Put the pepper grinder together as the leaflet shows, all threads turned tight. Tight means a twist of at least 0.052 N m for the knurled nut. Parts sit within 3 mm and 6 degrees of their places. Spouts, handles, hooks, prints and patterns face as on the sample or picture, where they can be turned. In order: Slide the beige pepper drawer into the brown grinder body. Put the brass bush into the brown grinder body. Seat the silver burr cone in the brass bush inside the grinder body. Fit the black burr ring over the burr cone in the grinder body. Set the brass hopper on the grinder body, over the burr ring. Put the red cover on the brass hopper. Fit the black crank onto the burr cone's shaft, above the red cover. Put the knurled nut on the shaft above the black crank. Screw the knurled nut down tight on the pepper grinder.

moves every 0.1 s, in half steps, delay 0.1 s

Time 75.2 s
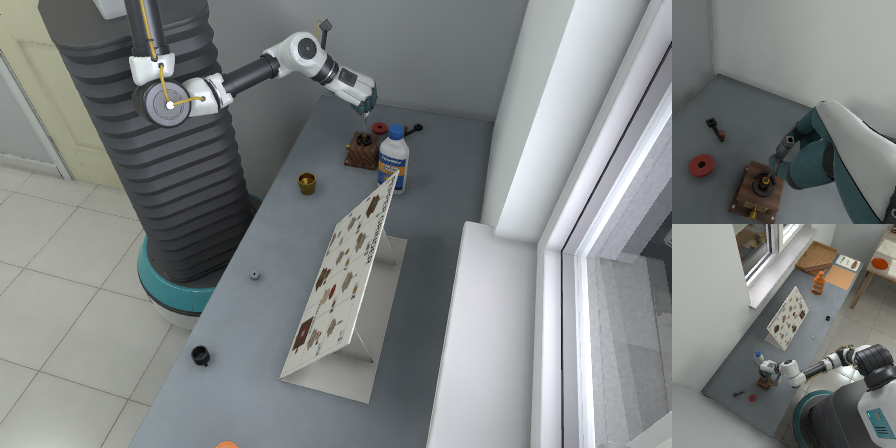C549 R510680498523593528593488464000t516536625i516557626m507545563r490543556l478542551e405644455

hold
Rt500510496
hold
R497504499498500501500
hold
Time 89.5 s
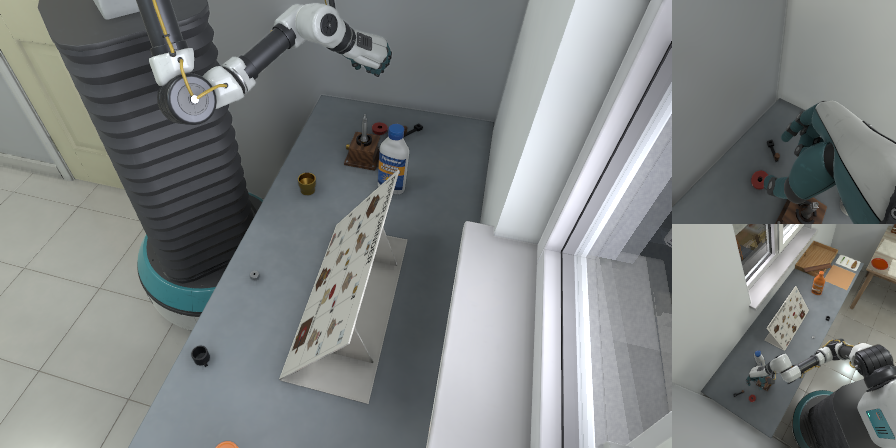C549 R514661519506587550600494497031t515515625i515578625m506544574r490540566l478539559e420641452

R506484524504492498500
hold
R499498503
hold
hold
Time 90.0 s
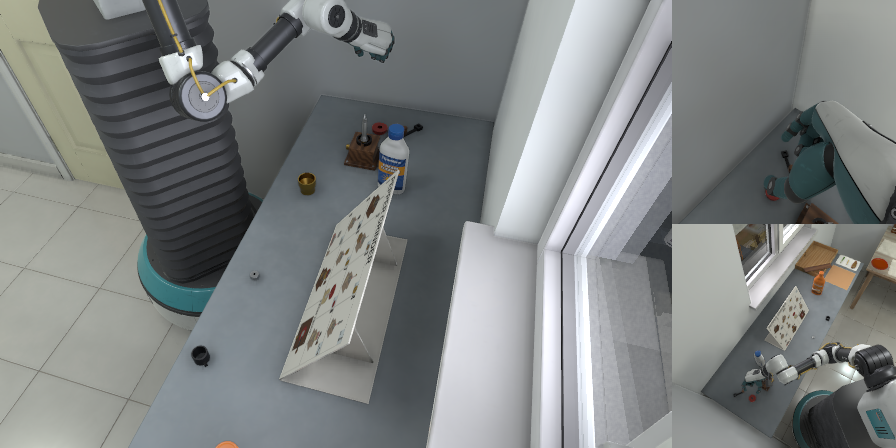C549 R516657524504585552600493504031t515515625i515578625m506544574r490540566l478539559e424642456

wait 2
R499504503e504504496
R499520503e504518494
R498538501e504534494
R498550501498500501500e502544495
R499552503e502546495
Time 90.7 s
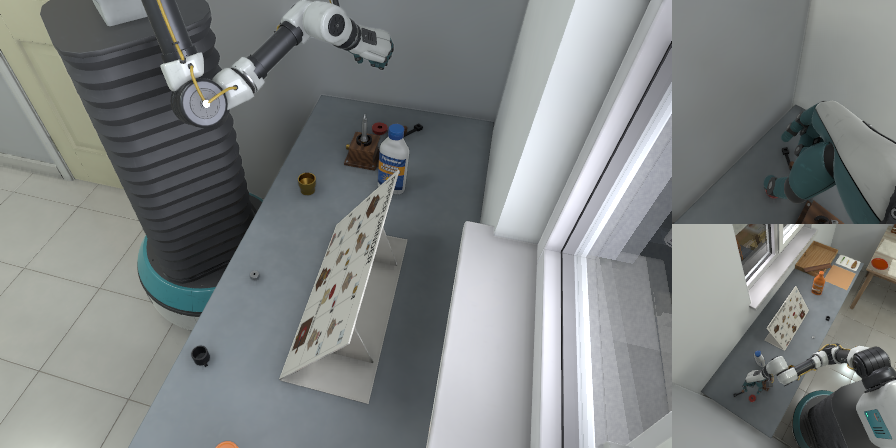C549 R515664524504585552600494504031t515515625i515578625m506544574r490540566l478539559e423646456

R499548503e504544494
R499542503e504540491
R499538503e505538488
R499530503e509536487
R499516503e512526483
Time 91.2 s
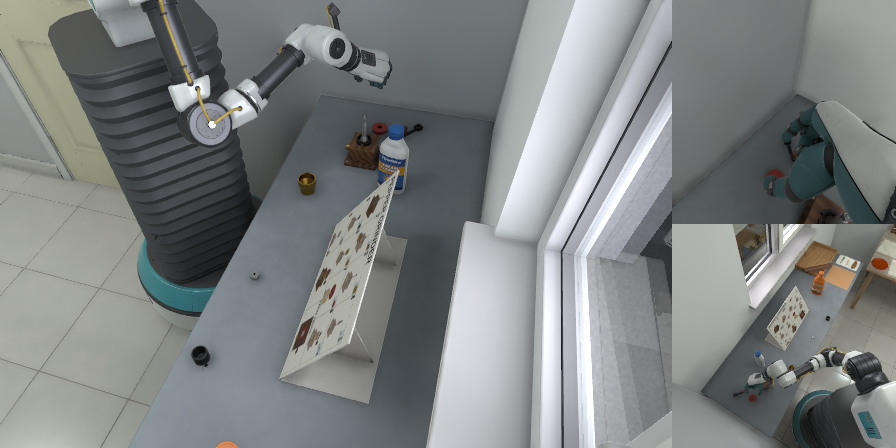C549 R515675524503585552600494504031t515515625i515578625m506544574r490540566l478539559e423658456

hold
hold
hold
hold
hold
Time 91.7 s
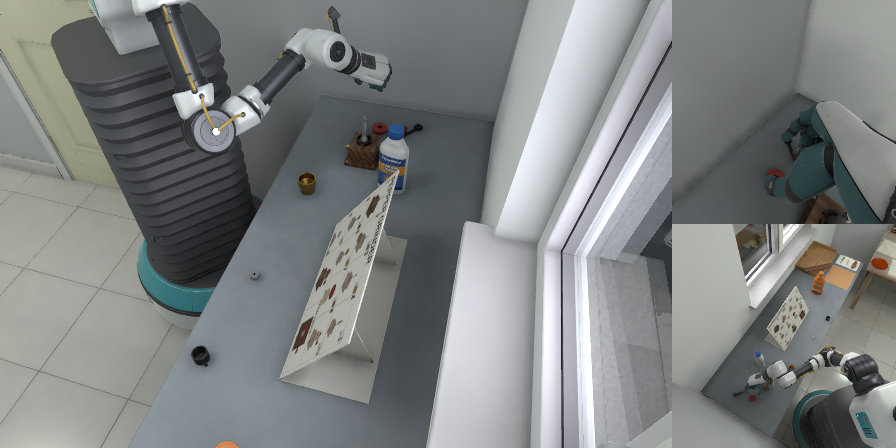C549 R516677524503585552600494504031t515515625i515578625m506544574r490540566l478539559e425662455

hold
B498499498
B495496495
B492493491
R498496496 B488490488
B484487484
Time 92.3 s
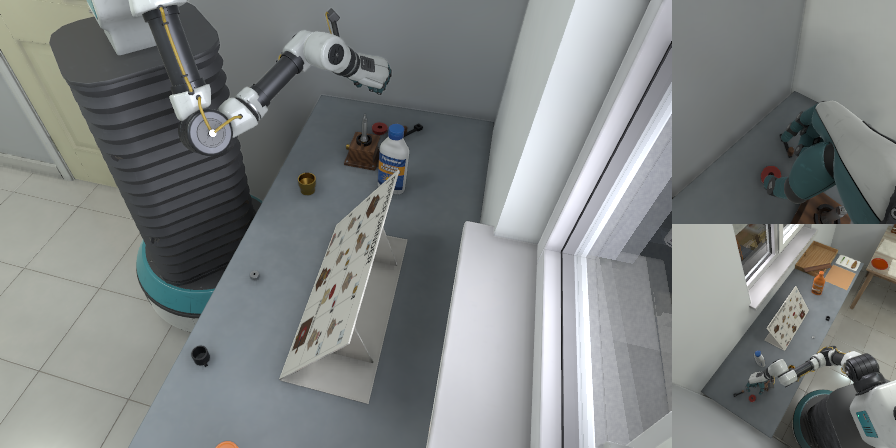C549 R515678520504585552600494502031t515515625i515578625m506544574r490540566l478539559e423661451

B481484480
B478481477
B475479474
B472478471
B470476469
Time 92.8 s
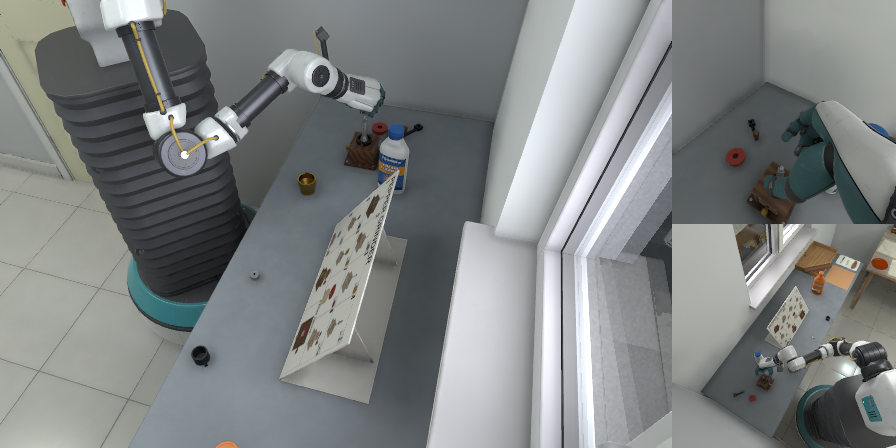C549 R510678499508585551600494495031t515515625i515578625m506544574r490540566l478539559e412661434

B468474467
B465472464
B464471463
B463470461
B462469460
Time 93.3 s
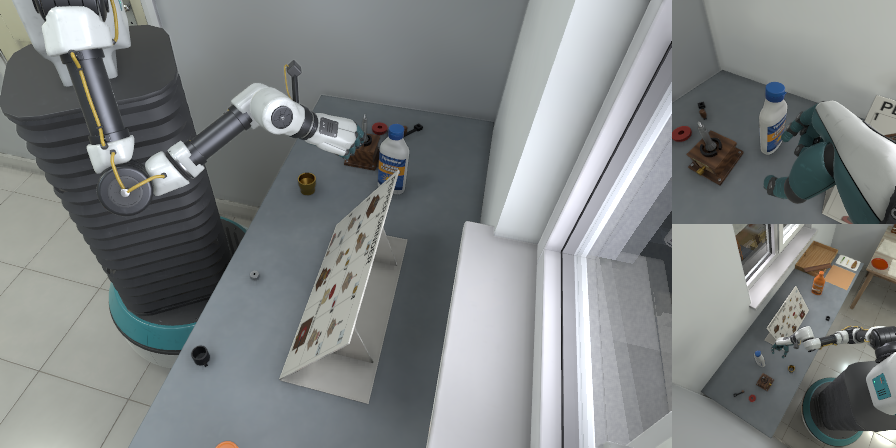C549 R497678462514585550598494483031t515515625i515578625m506544574r490540566l478539559e391661410

B461469460
B460468460
B462469461
B462470461
B463471462
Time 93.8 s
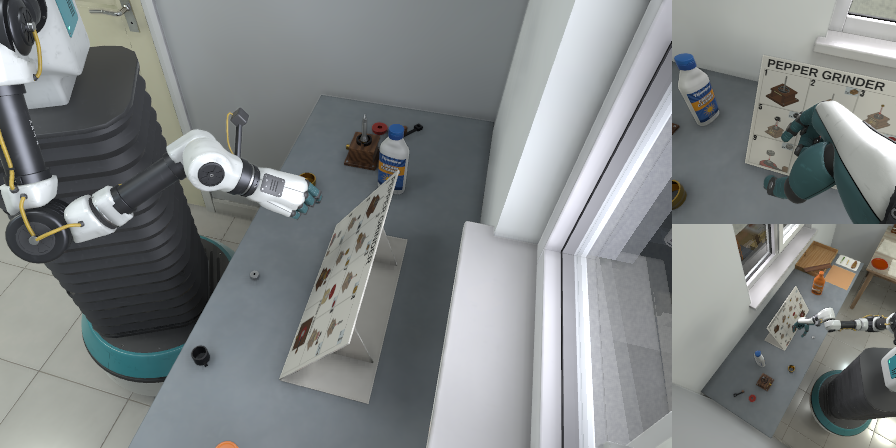C549 R473678415522585547594494467031t515515625i515578625m506544574r490540566l478539559e363661384

B464471463
B466472464
B468474467
B470476470
R501498506500500500500 B473478472
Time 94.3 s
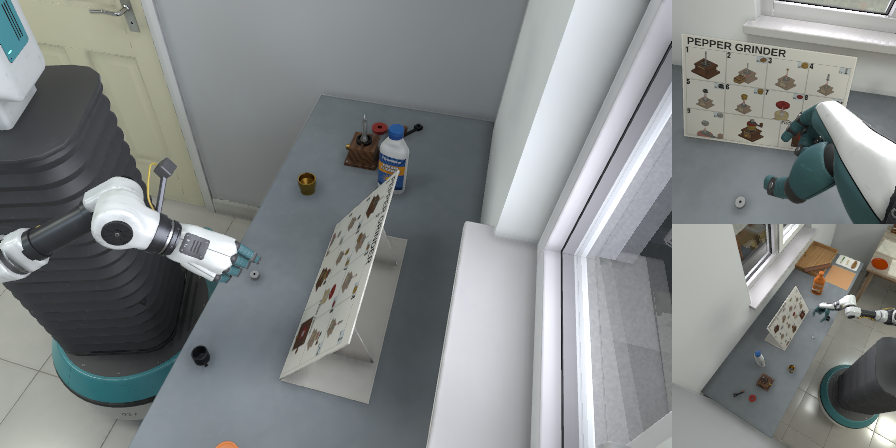C549 R447678380529585544589494454031t515515625i515578625m506544574r490540566l478539559e334662365

B476481475
B479483478
B482485481
B485487484
B489490488
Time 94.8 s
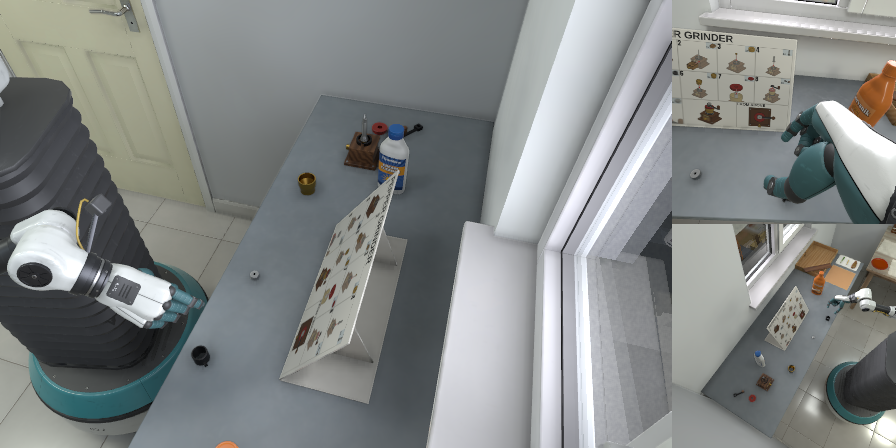C549 R427677360533585541584494446031t515515625i515578625m506544574r490540566l478539559e313662355

B493494492
B496497496
hold
hold
hold
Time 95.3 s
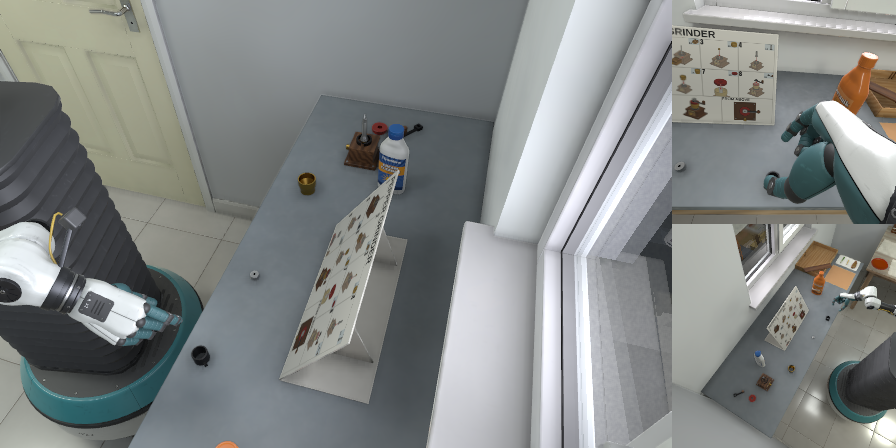C549 R421677354534585540582494444031t515515625i515578625m506544574r490540566l478539559e307662352

hold
hold
hold
hold
R504510497502492501500
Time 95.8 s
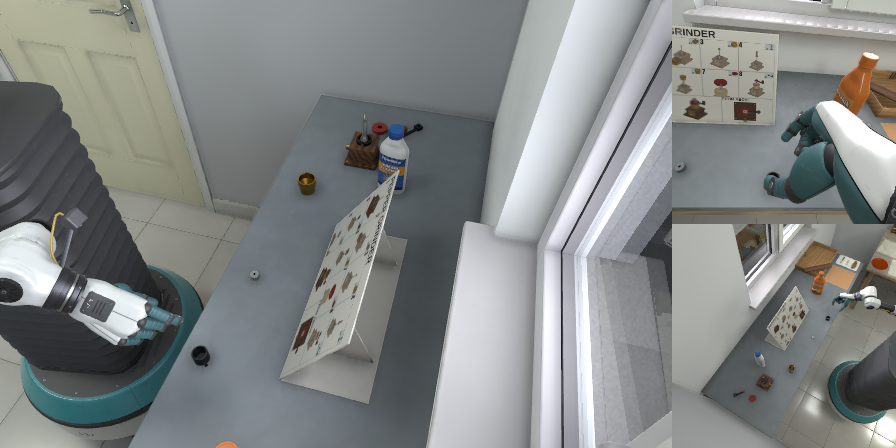C549 R421678354534585540582494444031t515515625i515578625m506544574r490540566l478539559e307661351

R507526490502484501500
R510544480504476502500
R513556475506470501500
R515564470508466502500
R515566470507466504500
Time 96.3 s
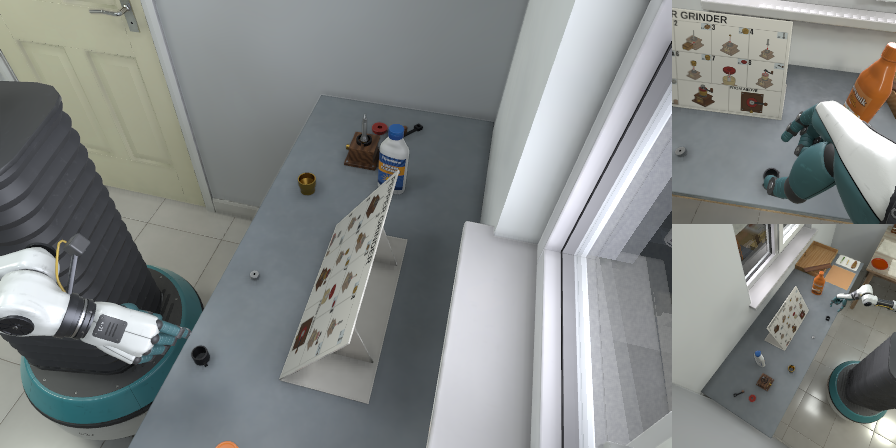C549 R423687350525584547591496458031t515515625i515578625m506544574r490540566l478539559e308657344

R514566476505468503500
R513562484504472502500
R508550497502482501500
R504536506502492501500
R500518509
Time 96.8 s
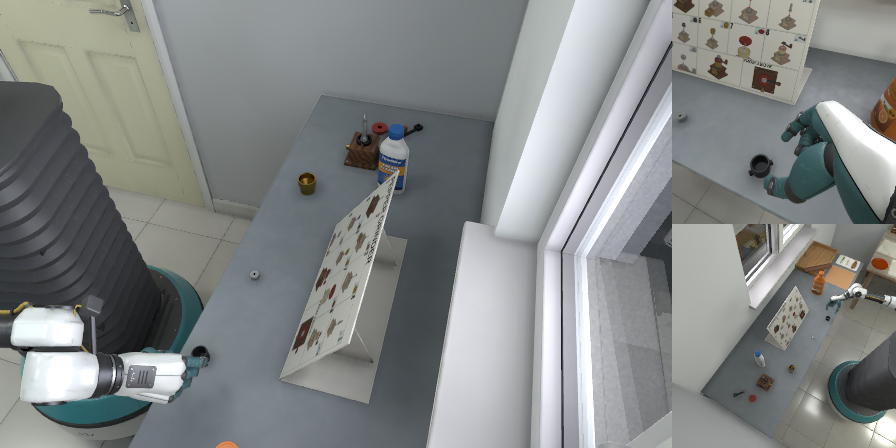C549 R426703345510582556598500482031t515515625i515578625m506544574r490540566l478539559e319656343

hold
hold
R499498502
hold
R501504507
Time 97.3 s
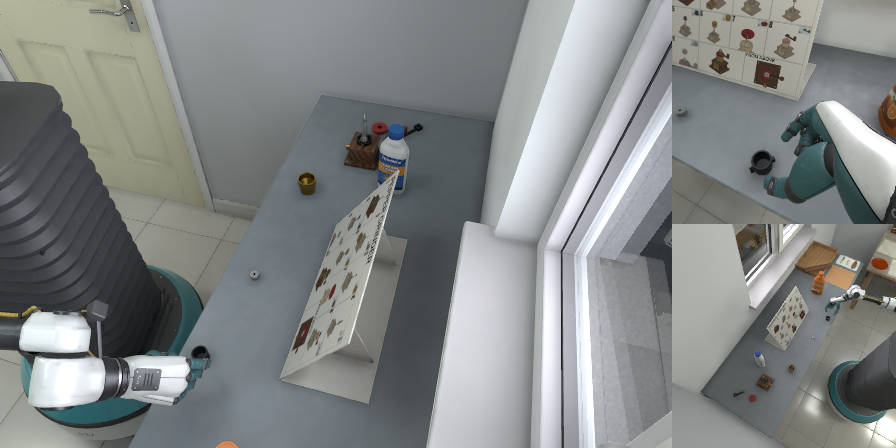C549 R426706346510582557599500483031t515515625i515578625m506544574r490540566l478539559e320657345

R505516516
R506528523
R506532528498500499500
R505528525
R504522520
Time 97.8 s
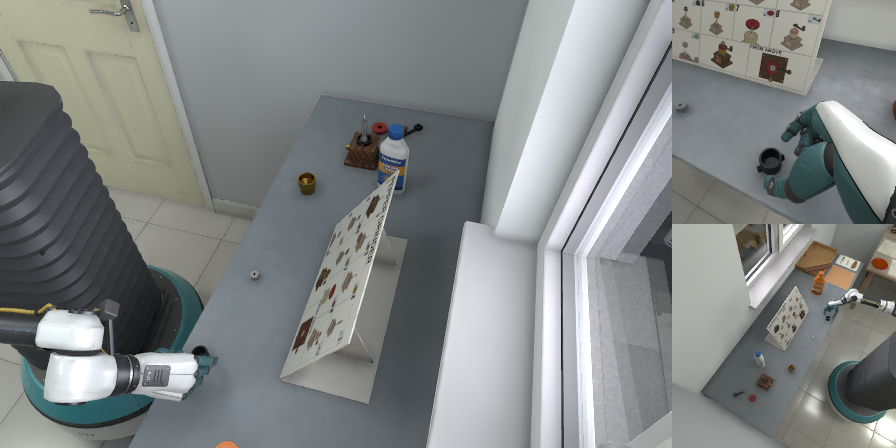C549 R427713350510582557599500483031t515515625i515578625m506544574r490540566l478539559e322660350

R502514514
hold
hold
R499496502
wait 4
R496496503
hold
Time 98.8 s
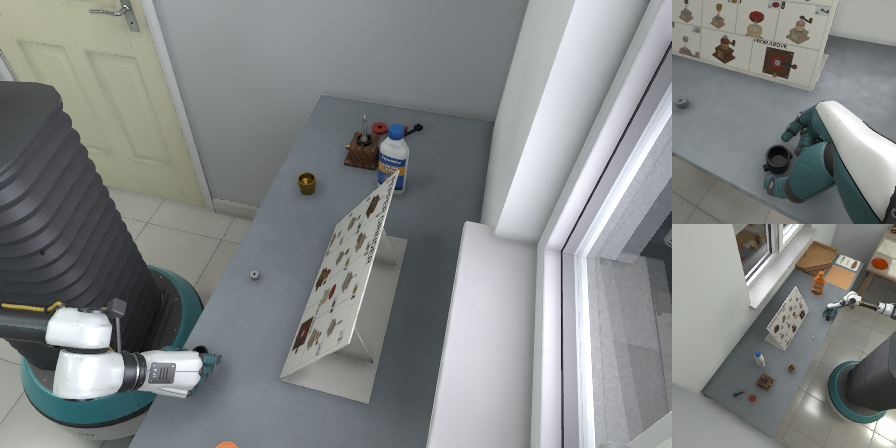C549 R428715352510582556599500483031t515515625i515578625m506544574r490540566l478539559e323662353

hold
hold
R502498501t500512499i500488500
hold
R502496501t500512500i500488500
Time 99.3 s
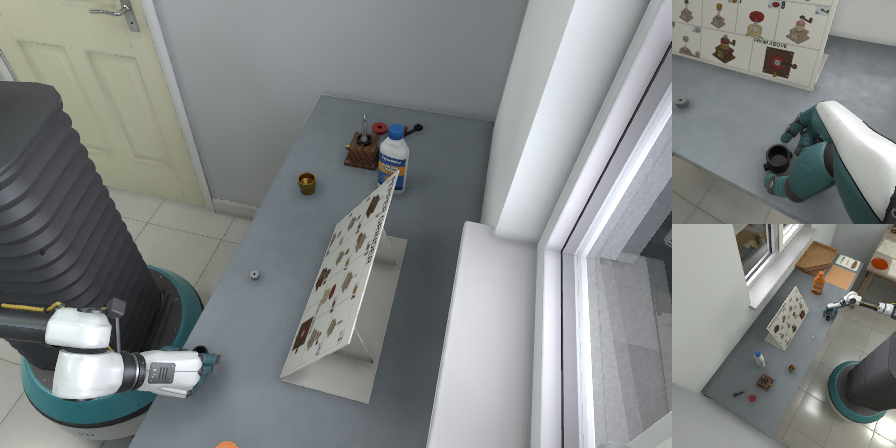C549 R428716352510582556599500483023t515520625i515573625m506544574r490540566l478539559e323662353

Rt500501500i500499500
Rt500503499i500495499m500500499r500500499l500500499
Rt501509497i501490497m500500497r500500497l501500498
Rt501514496i502485496l501501497
Ri502487496m500500497r500500497
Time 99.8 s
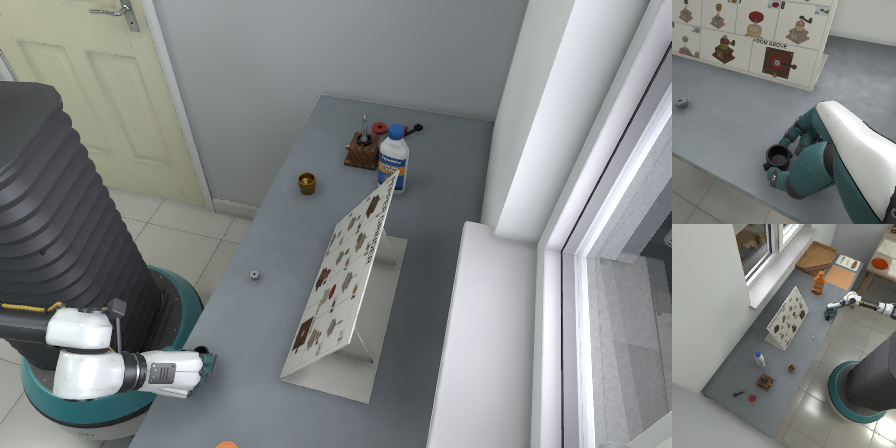C549 R428715352510582556599500483015t515526624i515567625m506544572r490540564l479539558e323662353

Rt501515497i502485496m500500497r500500497l501501497
Rm500500497r500500497
Ri502486496m500500497r500500497l500500498
R498486499m500500497r500500497l500500498
R497466492
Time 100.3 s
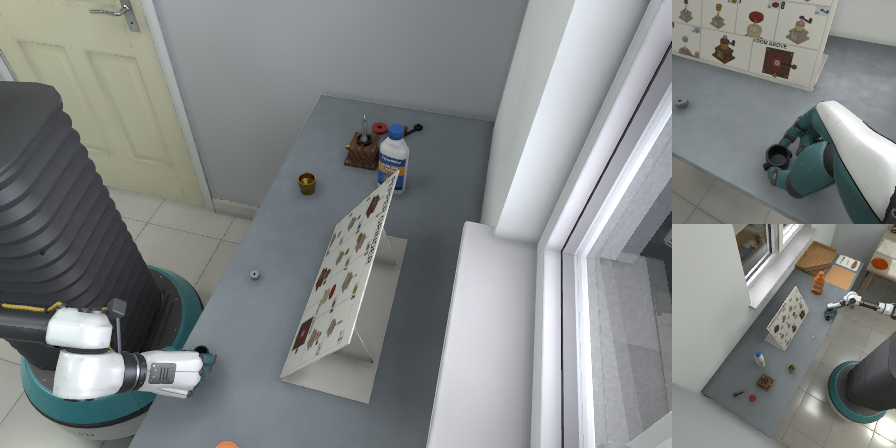C549 R428715352510582556599500483014t515526624i515566625m507544568r490540561l479540555e323662353

R494448477500504500500t502514496m500500497r500501497l500501498
R491438460500512500500
R489444459500522500500m500500497l500501498
R491456469500532500500
R495464479500538500500m500501498r500501499l500501499
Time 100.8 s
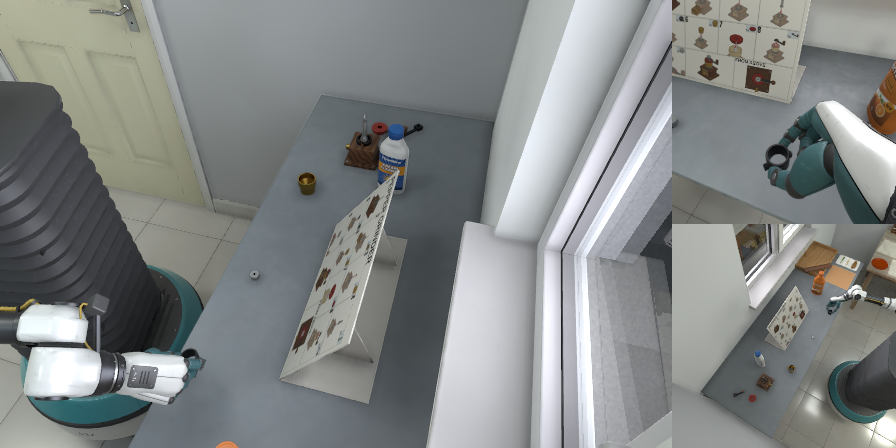C549 R426703344516582555596500472014t515526624i515566625m507544564r490541557l478541551e318658345

R496468485500540500500
R496470487501540498500
R494472486501540498500r499502499
R494472486500540500500
R496470487500540500500
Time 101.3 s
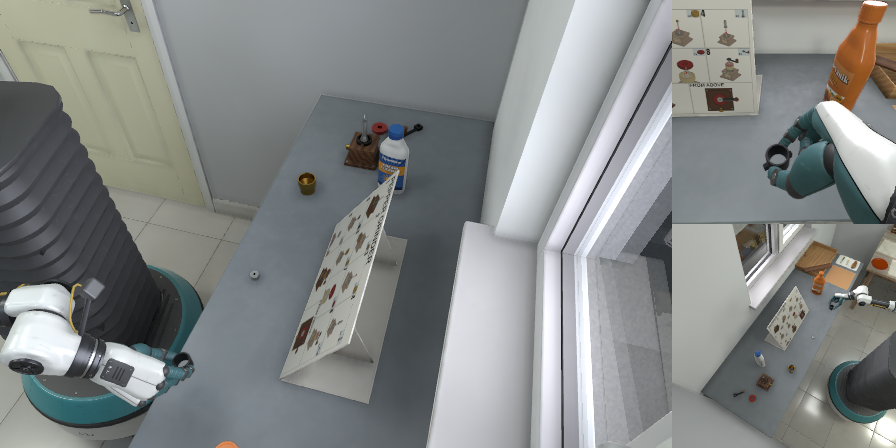C549 R426696339535582546580500440014t515526624i515566625m507545563r490542556l478542551e310659346

R496470485500540500500
R496472485500540500500
R496472487500540500500
R497472487500538500500
R497472487498538499500
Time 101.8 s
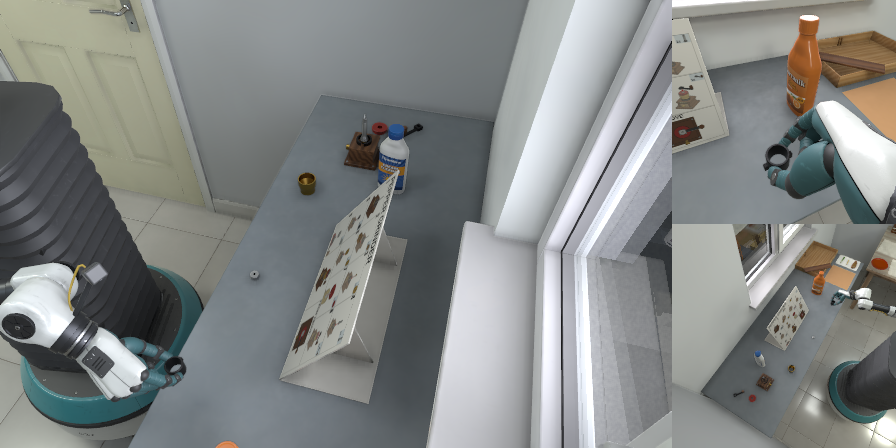C549 R425689334549582531554500416014t515526624i515566625m507545563r490543556l478542551e309662353

R499474488498536499500
R498478490500530500500
R499482493500520500500
R499488497500512500500
hold
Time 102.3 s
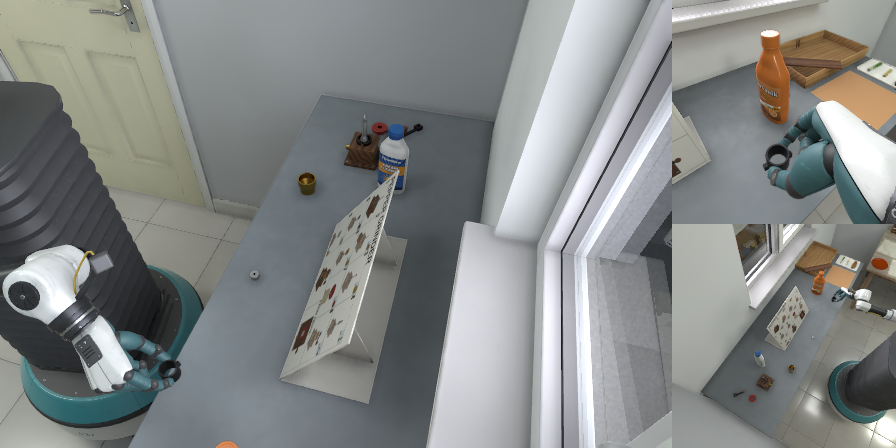C549 R425684331555582517530499405014t515526624i515566625m507545563r490543556l478542551e313666360

hold
hold
B503505505
B507513515
B513522526
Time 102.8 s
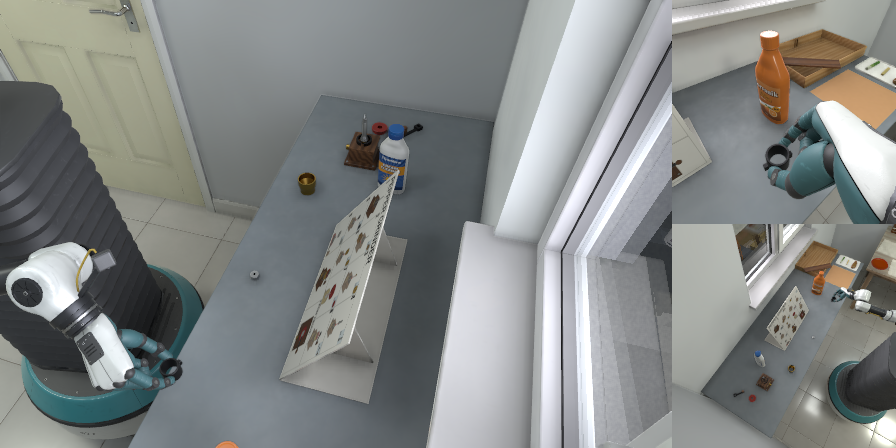C549 R426684332555581517530500405014t515526624i515566625m507545563r490543556l478542551e315666361

B517531536
B521540545
B525547553
B528551558
B529555563
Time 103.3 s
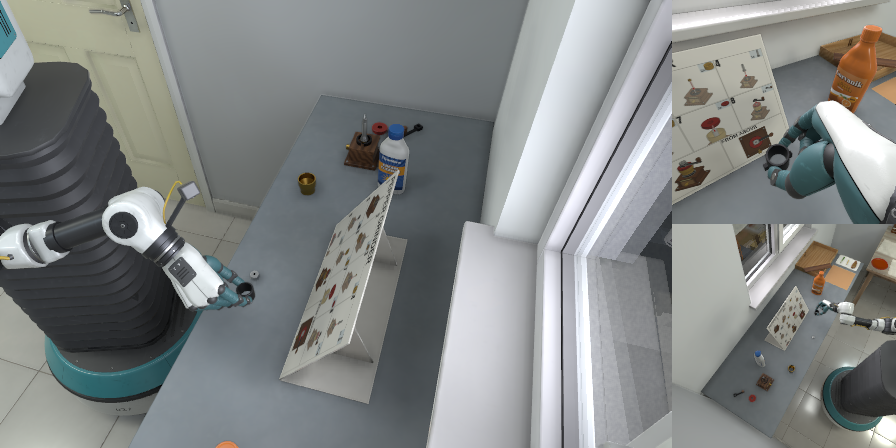C549 R454684373552582526545500411014t515526624i515566625m507545563r490543556l478542551e337667381

B529558566
B530560568
B530559568
B529556565
B528554561
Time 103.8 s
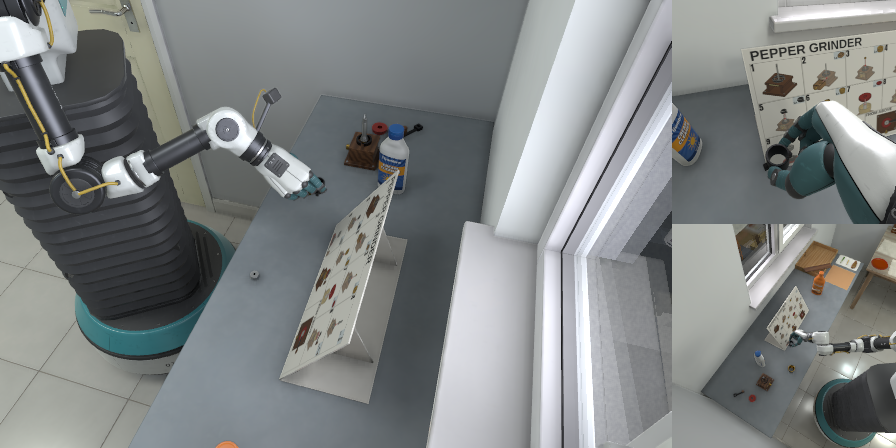C549 R484684442543582538566500425014t515526624i515566625m507545563r490543556l478542551e367666419

B526549556
B522541548
B518534540
B514527531
B510517520
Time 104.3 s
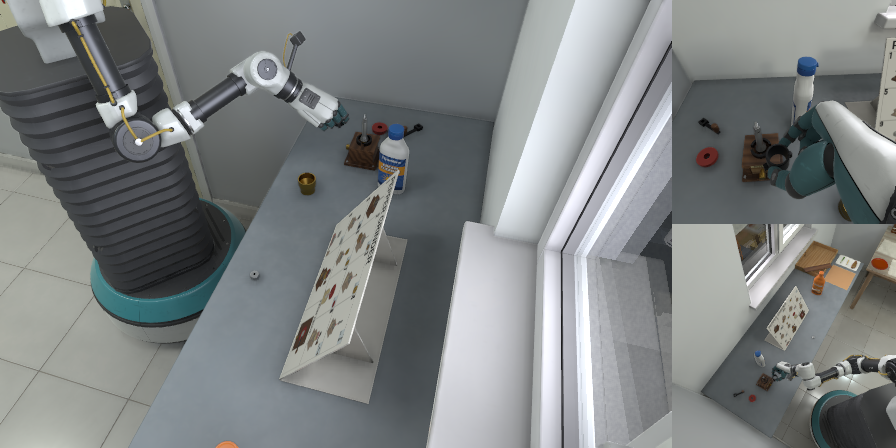C549 R493684497536582545579500439014t515526624i515566625m507545563r490543556l478542551e384666454

B505508509
hold
hold
hold
hold
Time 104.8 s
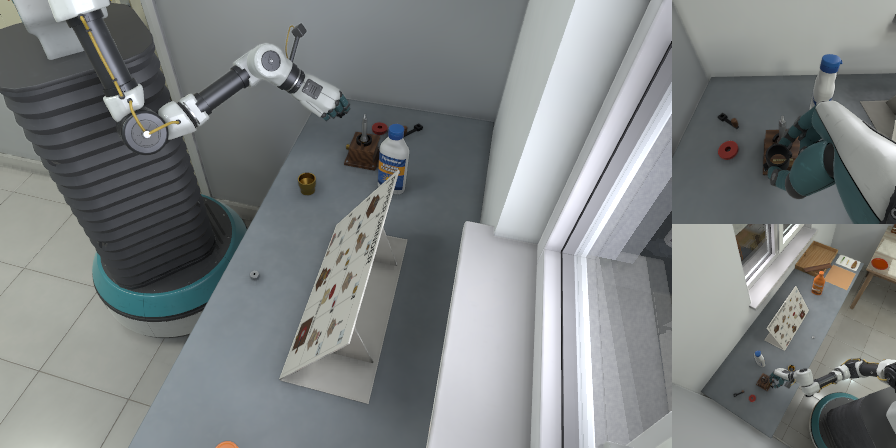C549 R494684504534582546581500441014t515526624i515566625m507545563r490543556l478542551e387666461

hold
hold
hold
hold
R502490495500508500500
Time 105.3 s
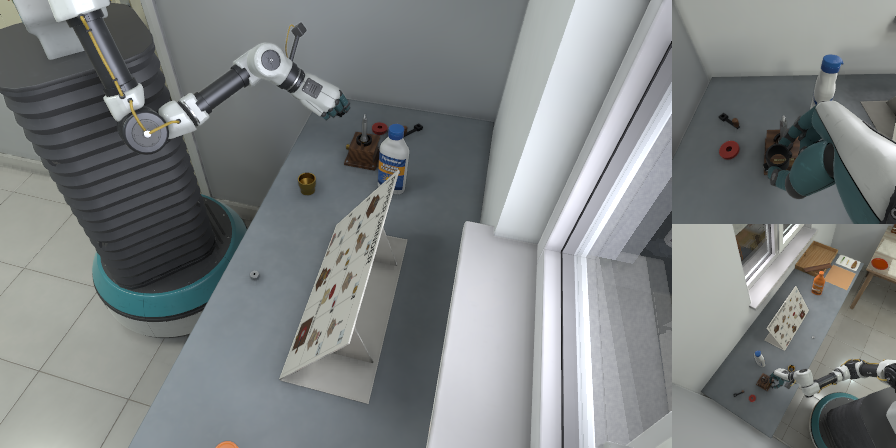C549 R494684505534582546581500441014t515526624i515566625m507545563r490543556l478542551e387666462

R506482490500516500500
R513472485500524500500
R516468479500530500500
R519466475500536500500
R521464474498538501500
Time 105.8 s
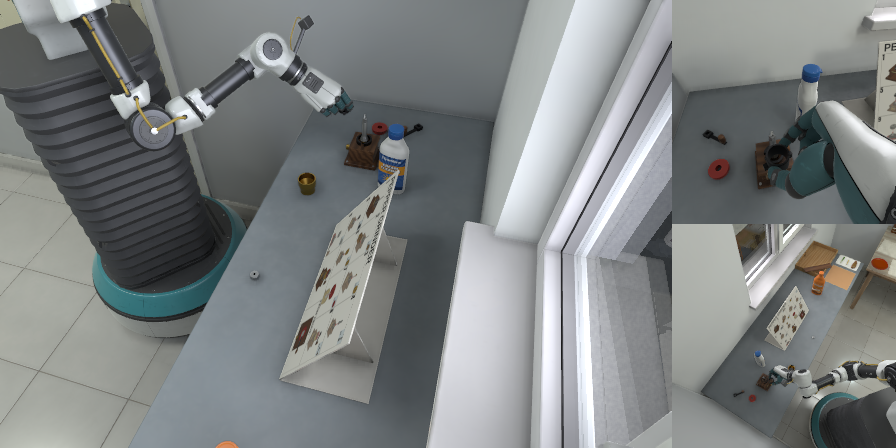C549 R497679500542582539568500427014t515526624i515566625m507545563r490543556l478542551e390666465

R520468477498536501500
R519478479500530500500
R514500488500520500500
R507518496498510501500
R503516501
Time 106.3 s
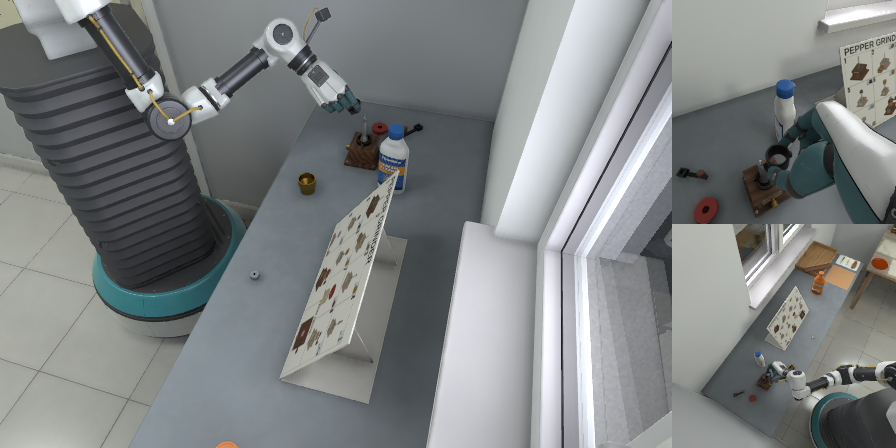C549 R502675494550582527547500412014t515526624i515566625m507545563r490543556l478542551e397666473

hold
hold
hold
R508494507
R518494513
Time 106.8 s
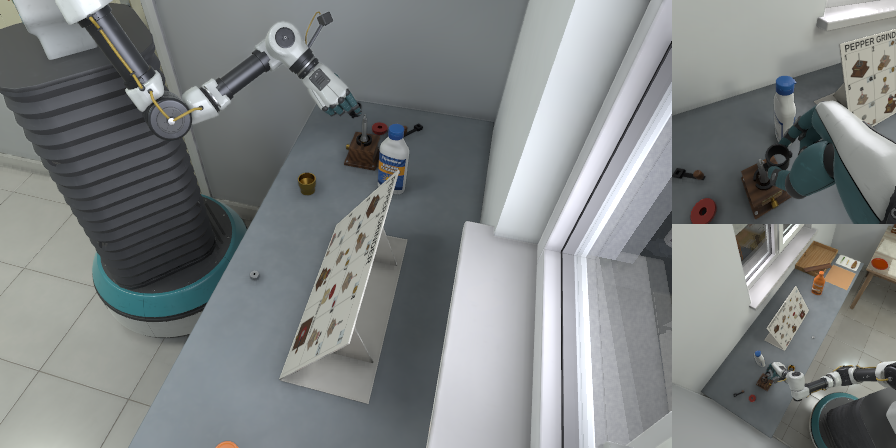C549 R503677494550582526546500411014t515526624i515566625m507545563r490543556l478542551e397666474

R521496516502498499500
R521500514
R514502511
R507504505499500498500
R501512502
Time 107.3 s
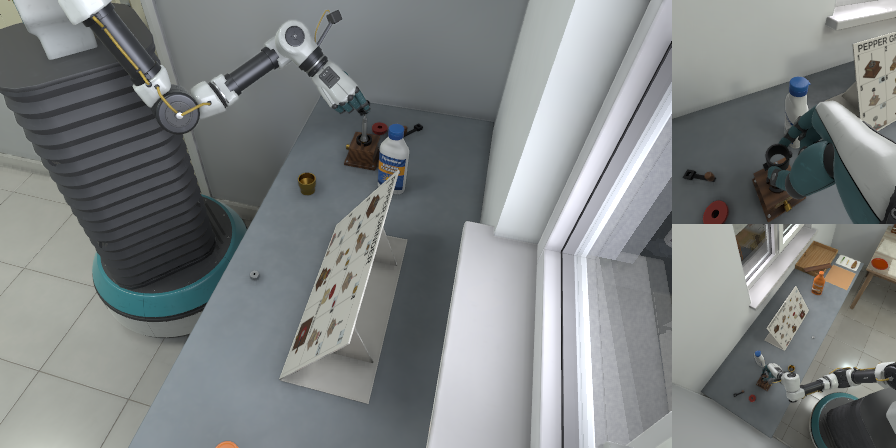C549 R508677497550582527547500412014t515526624i515566625m507545563r490543556l478542551e401665479

R498520501
R498528501
R498534501
R498540501
R496542502
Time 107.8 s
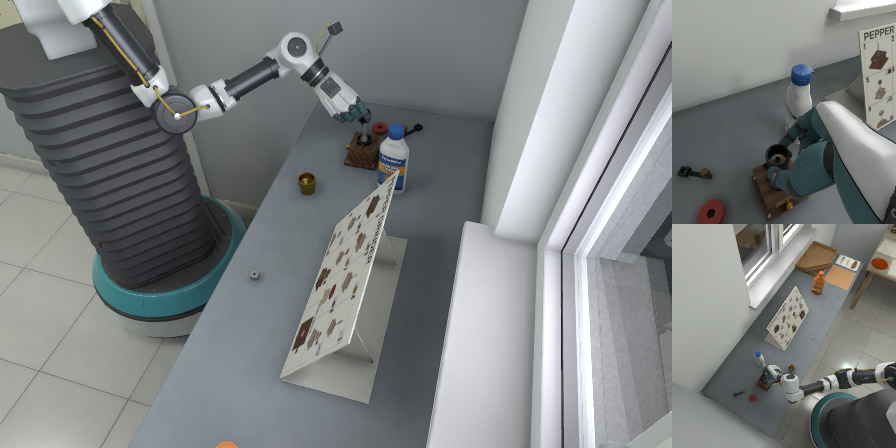C549 R509685498551582527547500412014t515526624i515566625m507545563r490543556l478542551e399666479

R496540500
R497538499
R498532501
R498524501
R498512501
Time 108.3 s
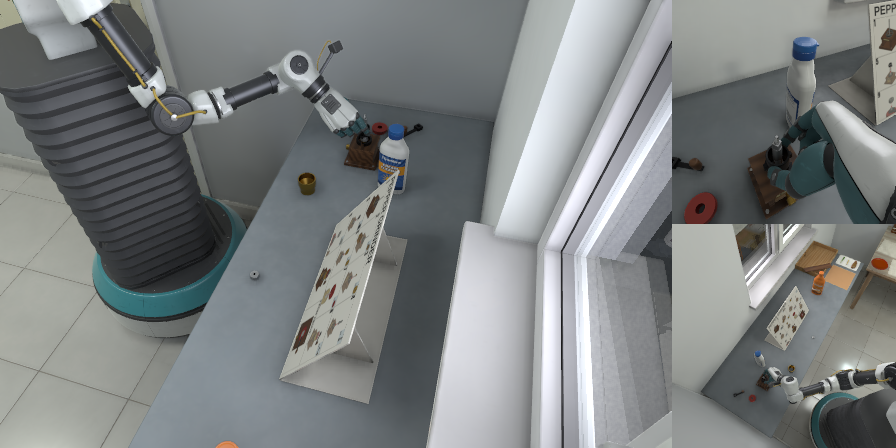C549 R509695498551582527547500412014t515526624i515566625m507545563r490543556l478542551e397667480

hold
hold
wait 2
R498498501
R498502501
R497506499
